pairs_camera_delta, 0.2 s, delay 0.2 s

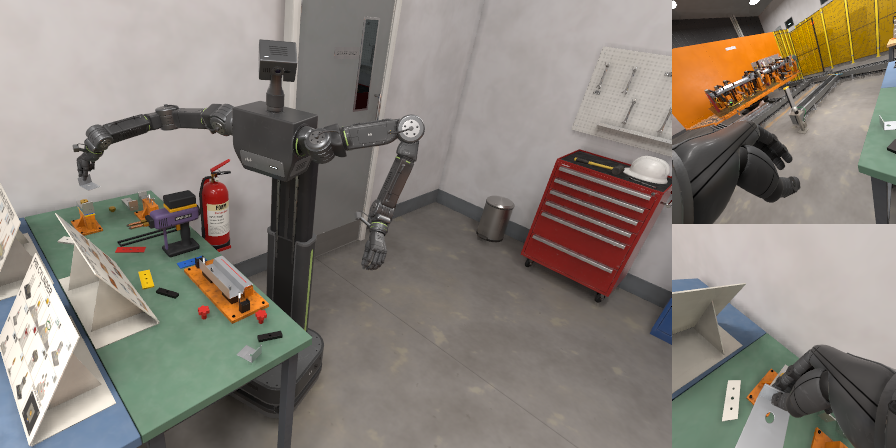R -985 -180 1613, -17 95 26, -78 -28 55, 0, tips 12 34 104, 20 43 106, 6 45 105, -8 36 47, -18 35 43. L 97 136 1394, -41 89 21, -20 -31 93, 18, tips 12 -24 105, 17 -55 105, 3 -54 105, -10 -55 102, -23 -56 92. Base. Camera 1009, 10 -87 -49

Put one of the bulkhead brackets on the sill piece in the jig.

R: position x=+0 y=+0 z=+0 rotation rx=-0.1 ry=-0.1 rz=+0.0 grip=+1 thumb thumb_x=+2 thumb_y=+15 thumb_z=-6 index index_x=-1 index_y=-7 index_z=-3 middle middle_x=-1 middle_y=-6 middle_z=-3 ring ring_x=+0 ring_y=-1 ring_z=+1 little little_x=+0 little_y=+0 little_z=+0 | L: position x=+0 y=+0 z=+0 grip=+1 thumb thumb_x=+0 thumb_y=+0 thumb_z=+0 index index_x=+0 index_y=+0 index_z=+1 ring ring_x=+0 ring_y=+0 ring_z=+0 little little_x=+0 little_y=+0 little_z=+0 | base forward=+9 left=+116 turn_left=-0.8
